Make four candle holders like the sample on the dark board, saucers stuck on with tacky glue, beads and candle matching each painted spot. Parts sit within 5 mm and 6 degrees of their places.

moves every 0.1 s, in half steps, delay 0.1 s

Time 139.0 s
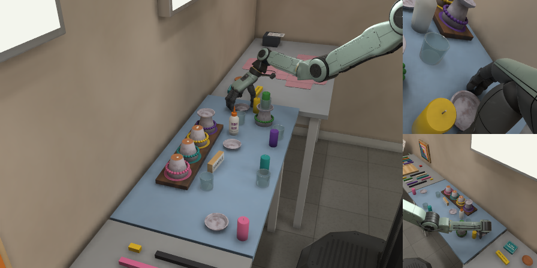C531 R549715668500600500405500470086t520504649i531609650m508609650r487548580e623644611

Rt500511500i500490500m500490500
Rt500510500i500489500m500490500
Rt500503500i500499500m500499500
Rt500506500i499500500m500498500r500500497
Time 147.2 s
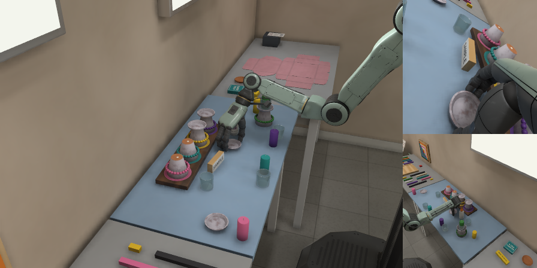C531 R532715585500600500423500436070t520511649i531600650m508600650r487549579e627669568

Rt500503500i499500500m500499500
Rt500508500i499498500m500497499r500500497
Rt500511500i500495500m500495499r500500496
Rm500495499
Rt500510499i500494499m500494499r500500497
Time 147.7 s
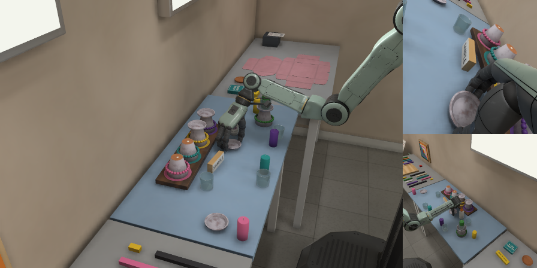C531 R532715585500600500423500436069t520512649i531600650m508601650r487549576e627669568

R500494500r500500497
R500470500r500500497
R498440500r500501497
R497414497r500501497
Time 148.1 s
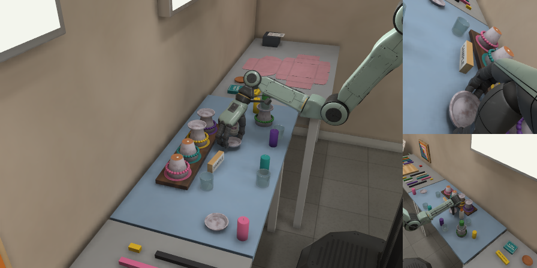C531 R531708585499600500423500436068t519512648i531599650m508600650r487549572e626668568

R489398494
R462406479r500501497
R434426463
R414452453
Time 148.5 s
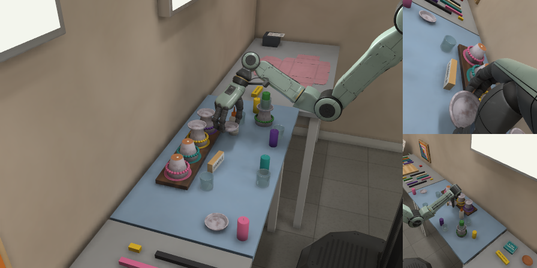C531 R523689580500600500423500436068t519512648i531599650m508600650r487550569e616663570

R403472446t501511500i499496500r500502498
R400488443500498500500
R399496445
R405500449
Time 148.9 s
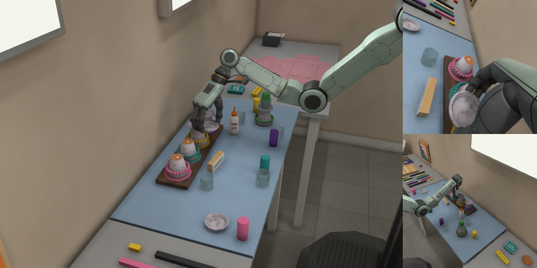C531 R502685568501600500424501435068t520512649i530599650m508600650r487552567e599652567

R416504453
R438516464
R460524479
R481516492
